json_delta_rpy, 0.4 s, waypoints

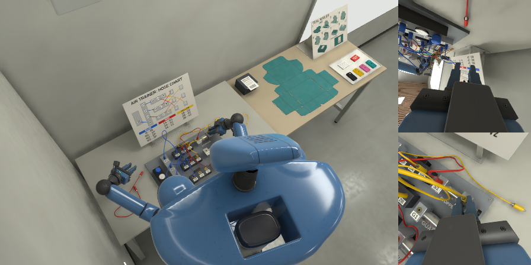R 609 -137 69, 30 56 -77, 88 -47 0, 12. L 476 372 146, 56 -63 -54, 74 67 -1, 22. Base. Camera -262 286 1586, 49 -20 -85, -32 -95 4

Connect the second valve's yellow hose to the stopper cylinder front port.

{"right": {"position": {"x": 0.2, "y": -0.1, "z": -1.1}, "rotation": {"roll": -0.2, "pitch": 0.2, "yaw": 0.0}, "grip": 0.23}, "left": {"position": {"x": 0.2, "y": -0.6, "z": -0.9}, "rotation": {"roll": 0.1, "pitch": 0.2, "yaw": 0.0}}, "base": {"forward": -0.1, "left": 0.0, "turn_left": 0.0}}
